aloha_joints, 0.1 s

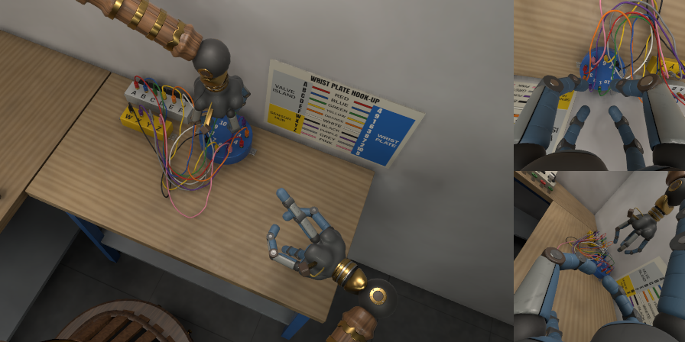R joints 88 28 -78 99 108 -90 13, 575 -238 248, 12 98 -17, 99 -13 0, 21, tips 0 -21 163, 146 0 157, 0 20 163, -146 0 157. L joints 19 105 -123 93 93 -56 49, 745 65 230, 17 5 -98, -91 39 -14, 59, tips 0 40 179, 39 0 179, 0 -39 179, -39 0 179. Torso joints 512. Base. Camera 214 -379 1243, 39 23 -89, 59 -81 5
[0.338, 1.841, -2.154, 1.631, 1.631, -0.976, 0.851, 0.30, 0.000, 0.040, 0.179, 0.039, 0.000, 0.179, 0.000, -0.039, 0.179, -0.039, 0.000, 0.179, 1.538, 0.497, -1.363, 1.726, 1.888, -1.563, 0.232, 0.11, 0.000, -0.021, 0.163, 0.146, 0.000, 0.157, 0.000, 0.020, 0.163, -0.146, 0.000, 0.157, 0.512, 0.000, 0.000, 0.000]

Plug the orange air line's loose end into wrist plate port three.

[0.446, 1.878, -2.090, 1.818, 1.454, -1.010, 0.916, 0.30, 0.000, 0.040, 0.179, 0.040, 0.000, 0.179, 0.000, -0.039, 0.179, -0.040, 0.000, 0.179, 1.538, 0.497, -1.363, 1.727, 1.887, -1.562, 0.234, 0.11, 0.000, -0.020, 0.163, 0.146, 0.000, 0.157, 0.000, 0.020, 0.163, -0.146, 0.000, 0.157, 0.511, 0.000, 0.000, 0.000]
